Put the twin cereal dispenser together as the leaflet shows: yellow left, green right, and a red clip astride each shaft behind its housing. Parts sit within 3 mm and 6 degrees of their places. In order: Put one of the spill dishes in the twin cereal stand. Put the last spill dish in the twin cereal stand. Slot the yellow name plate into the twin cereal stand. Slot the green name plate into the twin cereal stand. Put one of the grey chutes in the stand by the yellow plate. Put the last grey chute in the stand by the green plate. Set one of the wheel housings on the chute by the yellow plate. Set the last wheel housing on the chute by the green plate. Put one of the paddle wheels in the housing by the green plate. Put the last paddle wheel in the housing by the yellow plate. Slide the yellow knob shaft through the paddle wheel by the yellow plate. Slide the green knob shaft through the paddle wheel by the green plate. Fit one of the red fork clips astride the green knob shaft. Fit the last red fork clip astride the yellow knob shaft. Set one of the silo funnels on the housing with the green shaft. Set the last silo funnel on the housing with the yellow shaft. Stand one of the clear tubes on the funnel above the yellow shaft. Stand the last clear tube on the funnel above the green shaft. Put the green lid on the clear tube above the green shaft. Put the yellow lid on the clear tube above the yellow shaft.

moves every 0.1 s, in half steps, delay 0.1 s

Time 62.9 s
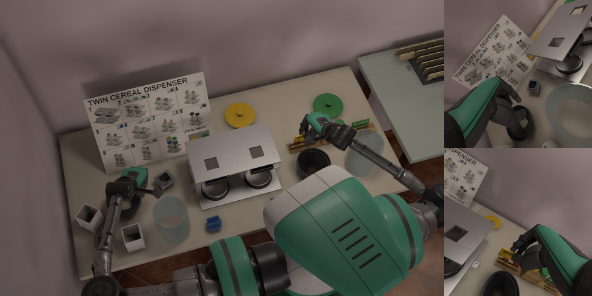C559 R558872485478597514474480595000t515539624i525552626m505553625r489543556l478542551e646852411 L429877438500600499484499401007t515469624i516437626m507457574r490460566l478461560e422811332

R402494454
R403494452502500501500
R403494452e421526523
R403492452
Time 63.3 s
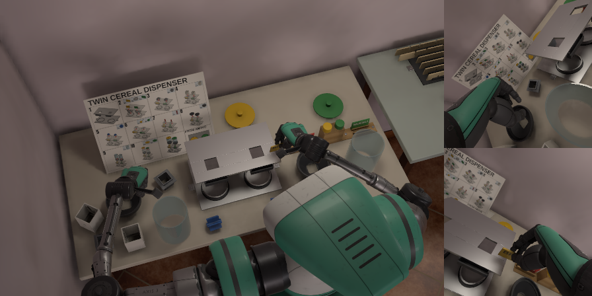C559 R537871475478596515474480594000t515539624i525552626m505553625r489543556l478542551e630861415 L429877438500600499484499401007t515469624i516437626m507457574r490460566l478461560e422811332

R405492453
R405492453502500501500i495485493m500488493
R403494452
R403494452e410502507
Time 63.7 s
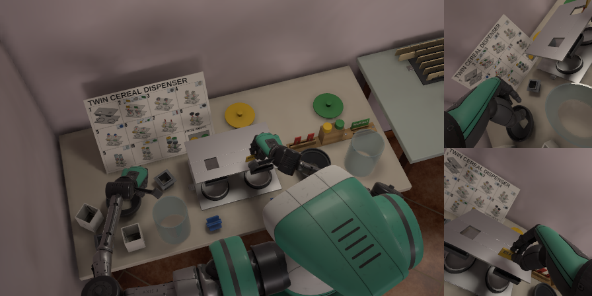C559 R516870465477596516474479594000t515539624i525552625m506553625r489543556l478542551e611865419 L429877438500600499484499401007t515469624i516437626m507457574r490460566l478461560e422811332

R405492453502500501500
R410498457
R417508460502500501500
R436520471t504526488m498489494
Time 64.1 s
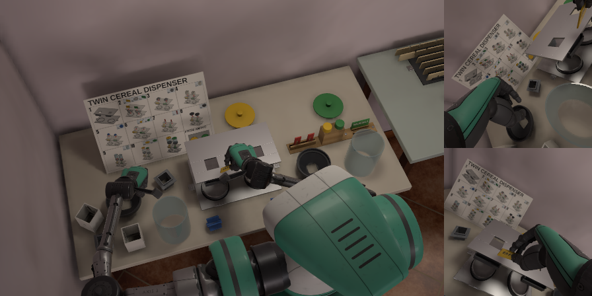C559 R496869455477596517474478594000t515539624i526551625m507554625r489543556l478542551e592865419 L429877438500600499484499401007t515469624i516437626m507457574r490460566l478461560e422811332

R466530483
R490528493
R498514499
hold
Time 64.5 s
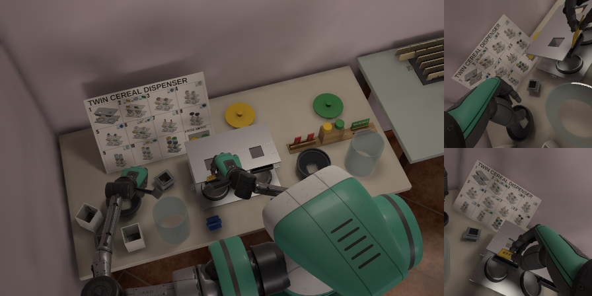C559 R487874450477596517474477594000t516539624i526551625m507554626r489543556l478542551e585865416 L429877437501600499484499401007t515469624i516437626m507457574r490460566l478461560e422811332

Ri493485492m499488493
hold
hold
R502500501498502499500t505526488i496486494m497489495
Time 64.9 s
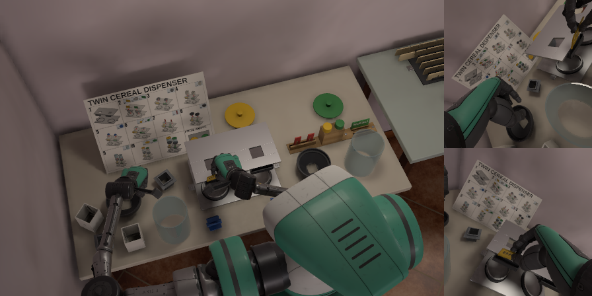C559 R487875450477596517474477594000t515539624i524551625m508553625r489543556l478542551e585865416 L429877438501600499484499401007t515469624i516437626m507457574r490460566l478461560e422811332

R501500503498506499500
R499500502496506498500
R497502501496506498500t506526488m499488493
hold
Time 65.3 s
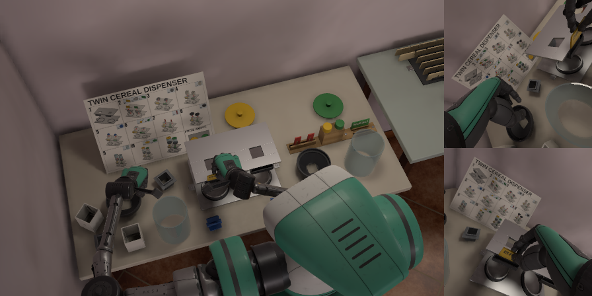C559 R487875451478596516477479595000t515540624i523553626m505553626r489543556l478542551e584865415 L429877438501600499484499401007t515469624i516437626m507457574r490460566l478461560e422811332

R500502500497504497500
R500500500496506498500
R499500502496506498500
R499502502496506498500e494494504
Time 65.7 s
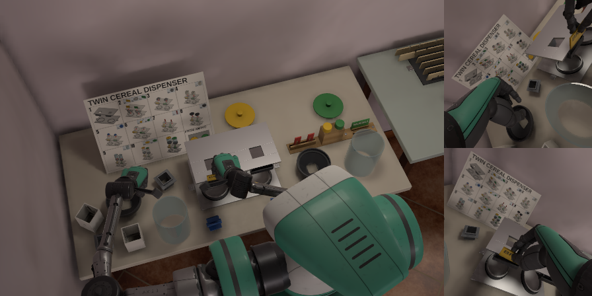C559 R487875451480597515480481596000t515540624i523553626m505553625r489543556l478542551e581865415 L429877438501600499484499401007t515469624i516437626m507457574r490460566l478461560e422811332

R499502502496506498500e494492508
R499500502498504499500e496490509
R499502502498504499500e495490511
R500502500496506498500e494488513
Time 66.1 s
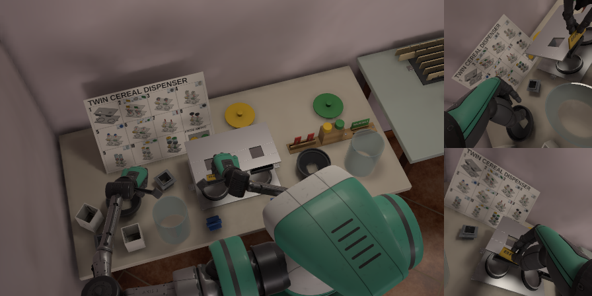C559 R486876451481597513484484597000t515540624i523553626m505553625r489543556l478542551e580864416 L429877438501600499484499401007t515469624i516437626m507457574r490460566l478461560e422811332

R502502501497506497500e494488513
R499502502496504498500
R499506502e500490511
R500508500e503488514
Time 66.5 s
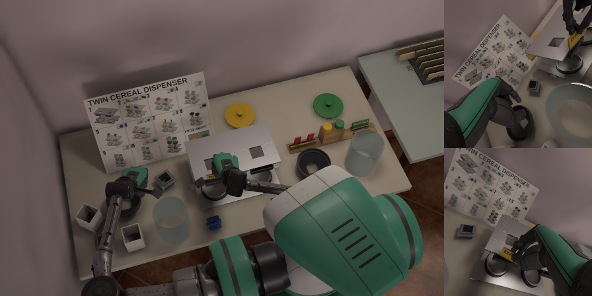C559 R486876451483598512488486598000t515540624i523553626m505553625r489543556l478542551e579861418 L429877438501600499484499401007t515469624i516437626m507457574r490460566l478461560e422811332

R501508503e504492511
R500510504t505526489e500498504
R498512504498500499500
R500498500500500500500
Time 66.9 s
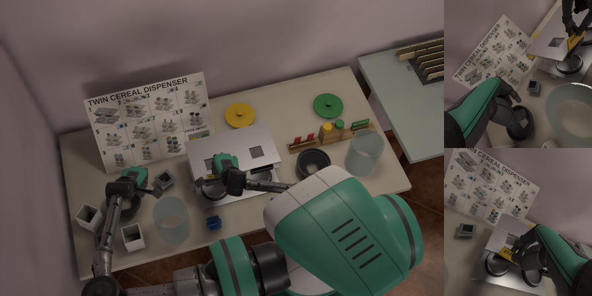C559 R486878452483598511488486598000t515540624i523553626m505553625r489543556l478542551e580860421 L429877437501600499484499401007t515469624i516437626m507457574r490460566l478461560e422811332

hold
hold
hold
hold
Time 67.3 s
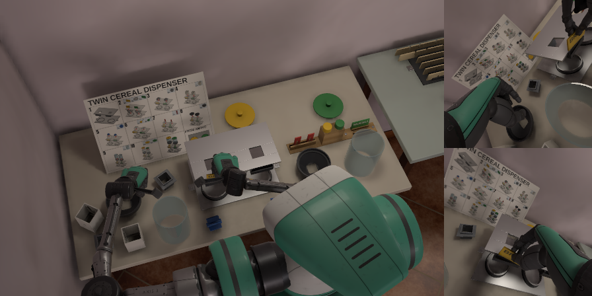C559 R486878452483598512488486598000t515540624i523553626m505553625r489543556l478542551e580860421 L429877438501600499484499401007t515469624i516437626m507457574r490460566l478461560e422811332

hold
R499492502499500497500
R499484502
hold
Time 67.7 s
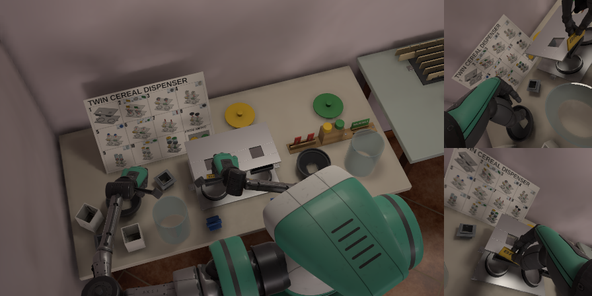C559 R486877452484598511488487598000t515540624i523553626m505553625r489543556l478542551e580860421 L429877437501600499484499401007t515469624i516437626m507457574r490460566l478461560e422811332

R500498500
hold
Rt504526488m501489494
hold
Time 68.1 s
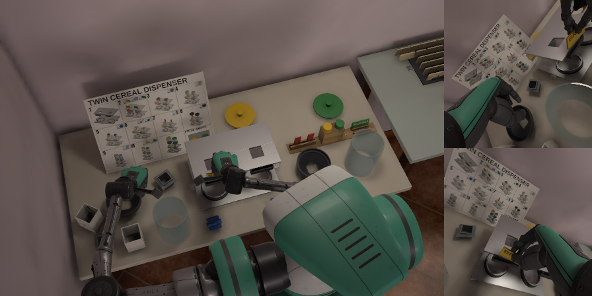C559 R486876452484598511488487598000t515540624i523553626m505553625r489543556l478542551e579859421 L429877437501600499484499401007t515469624i516437626m507457574r490460566l478461560e422811332

hold
Rm498491496
R501500498501498503500
R501500498501494503500
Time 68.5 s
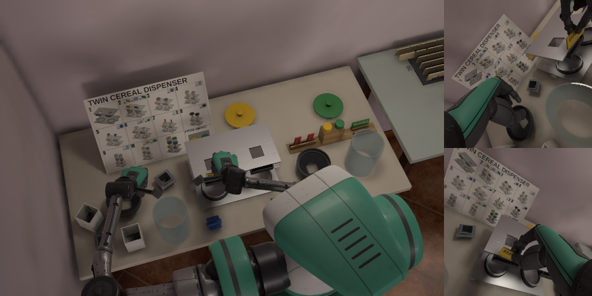C559 R486876452484598511488487598000t516540624i523553626m509553625r489543556l478542551e579859421 L429877438501600499484499401007t515469624i516437626m507457574r490460566l478461560e422811332

R501500498502494501500
R500500500502494501500m497489495
R498500499502494501500
R501500498501494503500
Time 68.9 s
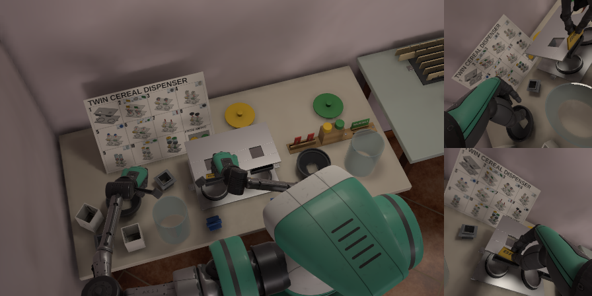C559 R486876452482598512484485598000t515540624i523553626m507554626r489543556l478542551e581860421 L429877438501600499484499401007t515469624i516437626m507457574r490460566l478461560e422811332

R501500498501494503500m500488493
R501500498502494501500
R501500498502494501500
Rm498490495
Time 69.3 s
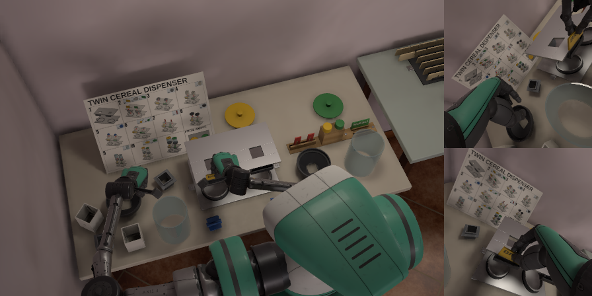C559 R486876452481597512480484597000t515540624i523553626m508553626r489543556l478542551e582860421 L429877438501600499484499401007t515469624i516437626m507457574r490460566l478461560e422811332

R500500500501494503500
R500500500501494503500
R501500498502494501500
R501500498502494501500m498489494
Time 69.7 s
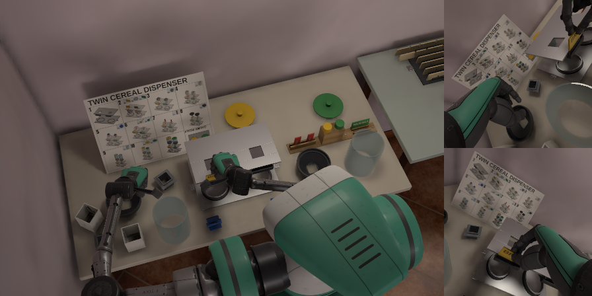C559 R486876452479597512476483596000t515540624i523553626m507553626r489543556l478542551e584861422 L429877438501600499484499401007t515469624i516437626m507457574r490460566l478461560e422811332

R500504500
R500508500500498500500
R500510500
R499510502
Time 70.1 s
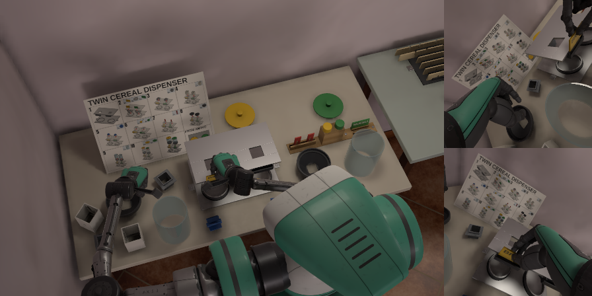C559 R486877451478597512473482595000t515540624i523553626m505553626r489543556l478542551e585861422 L429877438501600499484499401007t515469624i516437626m507457574r490460566l478461560e422811332

R500508504
R500508504497500501500
R499510502
R499510502496500498500
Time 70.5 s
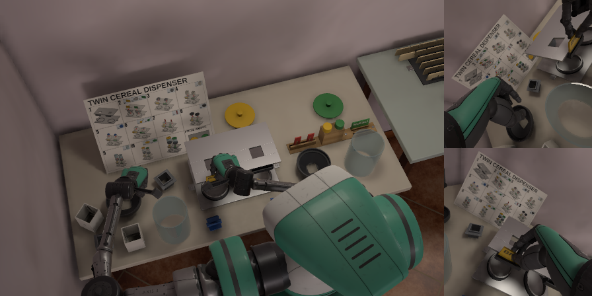C559 R486879452478597511473483595000t515540624i523553626m505553626r489543556l478542551e586861421 L429877438501600499484499401007t515469624i516437626m507457574r490460566l478461560e422811332

R499506502496500498500
R499504502496500498500
R500504500496500498500
R500504500496500500500
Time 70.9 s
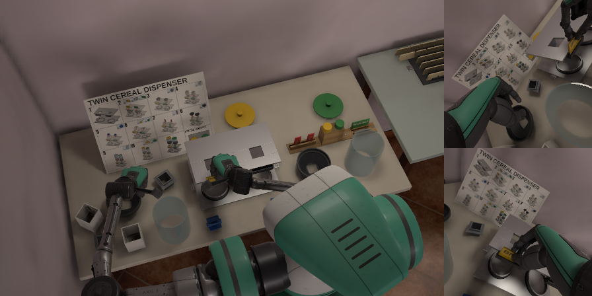C559 R486881452479597509473486595000t515540624i523553626m505553626r489543556l478542551e585861421 L429877438501600499484499401007t515469624i516437626m507457574r490460566l478461560e422811332

R500504500496500500500
R502506501496500498500
R500508500
R500508500
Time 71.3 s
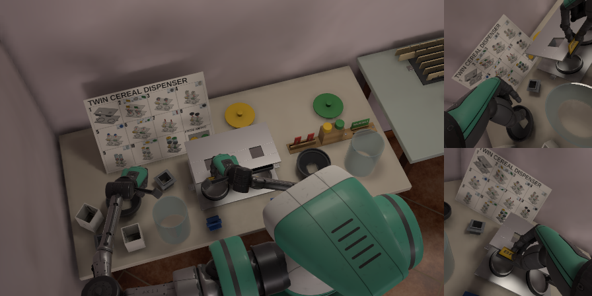C559 R486882452480598506473489596000t515540624i523553626m505553626r489543556l478542551e585862421 L429877438501600499484499401007t515469624i516437626m507457574r490460566l478461560e422811332

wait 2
Rt502514495i499491497m500493497
Rt500501500i500499500m500499500
Rt500499500i500501500m500501500
Rt500499500i499502500m500502500
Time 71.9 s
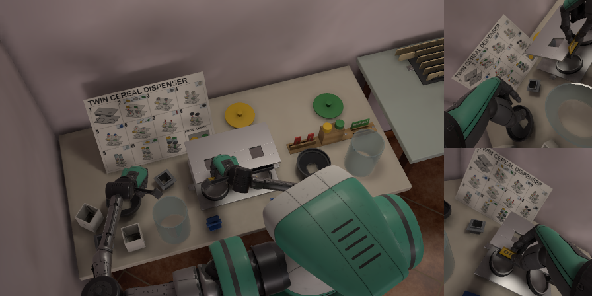C559 R486883452480598506473489596000t515538625i524554626m505554626r489543556l478542551e585862421 L429877437501600499484499401007t515469624i516437626m507457574r490460566l478461560e422811332

Rt500499499i499502499m500502499
Rt500498500i499503500m500503500
Rt500493500i500508500m500506500r500498502l500499501
Rt500494500i501506500r500499504l501498505
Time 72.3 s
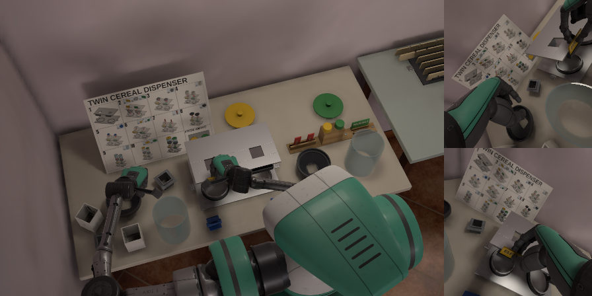C559 R486883452480598506473489596005t515536624i522557626m505557626r489542556l478542551e585862421 L429877438501600499484499401007t515469624i516437626m507457574r490460566l478461560e422811332

Rt500497500m501504500l500499503
Rr500499506l501499505
Rl501499504
Rr500499505
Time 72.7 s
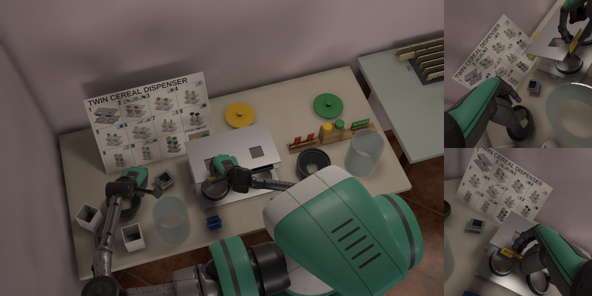C559 R486883452480598506473489596015t515532624i523562626m506562626r490541562l478540556e585862421 L429877438501600499484499401007t515469624i516437626m507457574r490460566l478461560e422811332

Rr500500502l500500502
Rr500500502
R500494500l500500501
R500480500
R500468500
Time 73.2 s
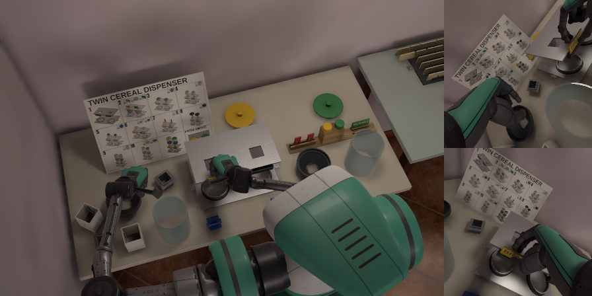C559 R486883452480598506473489596014t515532624i523562626m506562626r490540566l478539559e585862421 L429877438501600499484499401007t515469624i516437626m507457574r490460566l478461560e422811332

R500464500e493486510
R509462504e501486513
R526460516e515488515
R549466528t500501500i500499500m500499500e537494516
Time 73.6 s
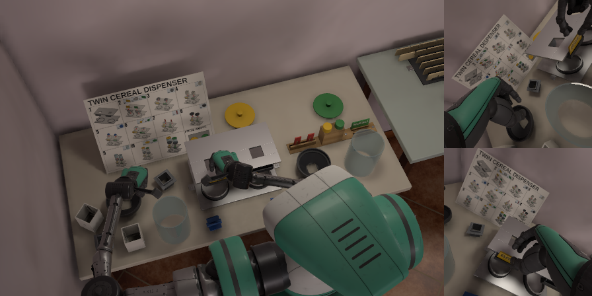C559 R486876453480598506473489596014t515532624i523562626m506562626r490540566l478539560e584859423 L429877438501600499484499401007t515469624i516437626m507457574r490460566l478461560e422811332

R572476540e561498515
R589490547e580502511
R596500550e590502504
R597504548502500501500e590500497
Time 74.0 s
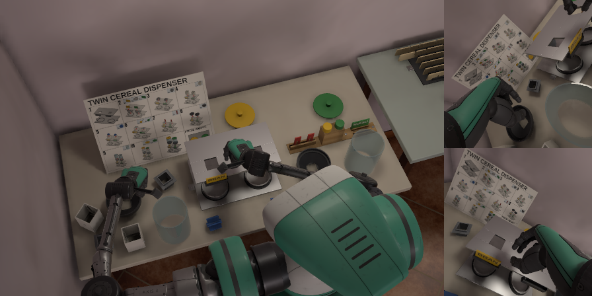C559 R500871461480598506473489596013t515533624i523561626m506561626r490540566l478539560e596859426 L429877438501600499484499401007t515469624i516437626m507457574r490460566l478461560e422811332

R597508548e590496493
R595512547
R594514549
R594514549501500498500
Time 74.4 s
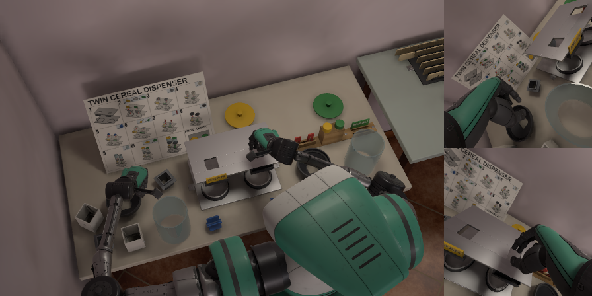C559 R521872471479598506473488596013t515533624i523561626m506561626r490540566l478539560e616858424 L429877437501600499484499401007t515469624i516437626m507457574r490460566l478461560e422811332

R597516548
R596516545
R596516545502500501500e577468477
R595516547
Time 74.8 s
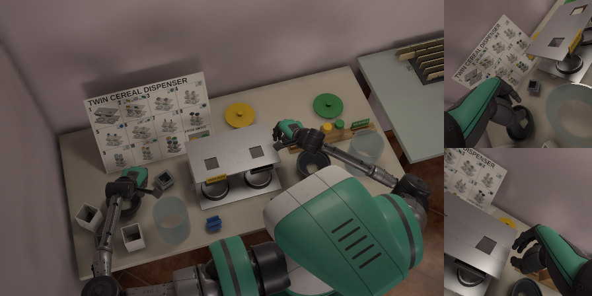C559 R542876482480598507473488595013t515533624i523561626m506561626r490540566l478539560e633855420 L429877438501600499484499401007t515469624i516437626m507457574r490460566l478461560e422811332

R597516548
R597516548
R595516547
R595516547
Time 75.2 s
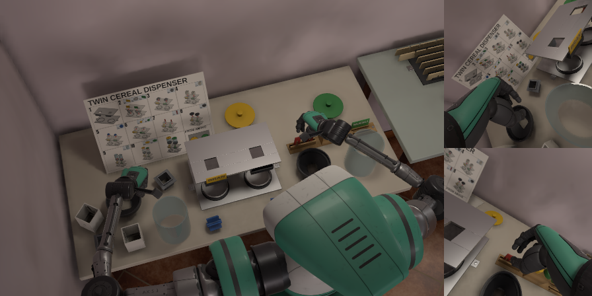C559 R562879492480598507473487595013t515533624i523561626m506561626r490540566l478539560e647847414 L429877438501600499484499401007t515469624i516437626m507457574r490460566l478461560e422811332

R595516547503502499500
R595516547
R595520547
R594520549502500501500
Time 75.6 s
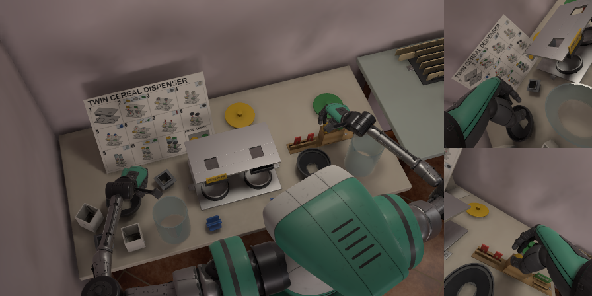C559 R583883502480598508473486595013t515533624i523561626m506561626r490540566l478539560e655840410 L429877438501600499484499401007t515469624i516437626m507457574r490460566l478461560e422811332

R594522549
R595526547
R591532546
R585538545
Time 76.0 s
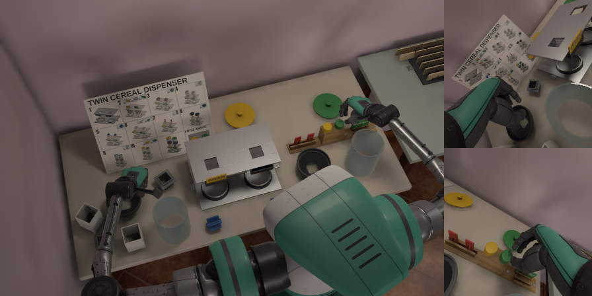C559 R603888513480597509473486595013t515533624i523561626m506561626r490540566l478539560e658837410 L429877438501600499484499401007t515469624i516437626m507457574r490460566l478461560e422811332

R575544539503500499500
R555546528
R532542516
R516530509
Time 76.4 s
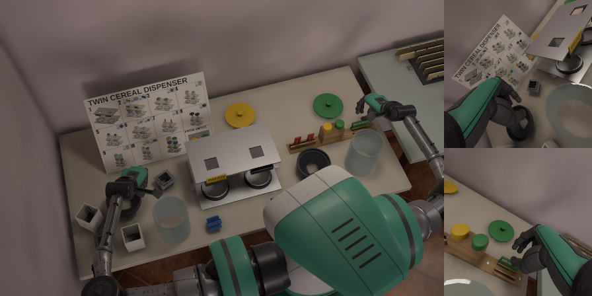C559 R619897521479597509473485595013t515533624i523561626m506561626r490540566l478539560e654841412 L429877438501600499484499401007t515469624i516437626m507457574r490460566l478461560e422811332

R506514502
hold
hold
hold
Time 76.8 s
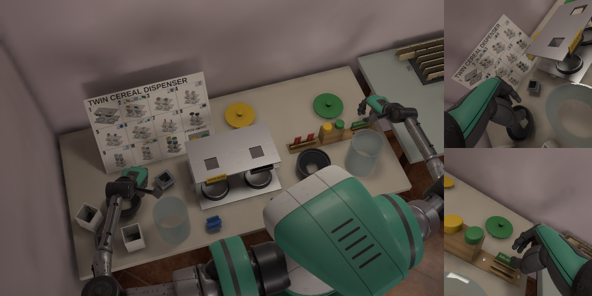C559 R621901522480597510473485595013t515533624i523561626m506561626r490540566l478539560e652843413 L429877438501600499484499401007t515469624i516437626m507457574r490460566l478461560e422811332

R499516502e496500505
R500530504
R499536506501502503500
R498534504
